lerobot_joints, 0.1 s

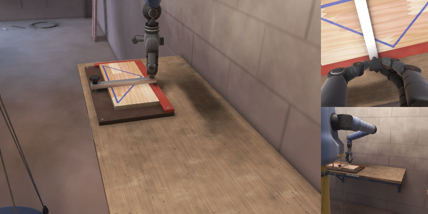R joints 88 18 -107 91 -71 -3 98, 773 14 909, 2 2 -100, 43 90 3, 30, tips 0 -26 176, 15 27 177, -15 25 177. Torso joints 822. Base. Camera 203 -1236 1475, 39 79 -48, 90 -43 2
{"j1.pos": 88.3, "j2.pos": 17.8, "j3.pos": -107.1, "j4.pos": 91.1, "j5.pos": -70.8, "j6.pos": -3.0, "j7.pos": 98.5, "grip.pos": 20, "thumb_x.pos": 0.0, "thumb_y.pos": -25.9, "thumb_z.pos": 175.7, "index_x.pos": 15.2, "index_y.pos": 27.4, "index_z.pos": 176.9, "middle_x.pos": -15.2, "middle_y.pos": 25.4, "middle_z.pos": 176.9, "t1.pos": 822.3, "forward.pos": 0.0, "left.pos": 0.0, "turn_left.pos": 0.0}

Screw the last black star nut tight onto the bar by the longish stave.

{"j1.pos": 88.3, "j2.pos": 17.7, "j3.pos": -107.0, "j4.pos": 91.0, "j5.pos": -71.0, "j6.pos": -3.0, "j7.pos": 99.3, "grip.pos": 11, "thumb_x.pos": 0.0, "thumb_y.pos": -22.5, "thumb_z.pos": 174.7, "index_x.pos": 15.2, "index_y.pos": 24.9, "index_z.pos": 176.5, "middle_x.pos": -15.2, "middle_y.pos": 22.9, "middle_z.pos": 176.4, "t1.pos": 822.4, "forward.pos": 0.0, "left.pos": -0.1, "turn_left.pos": 0.0}
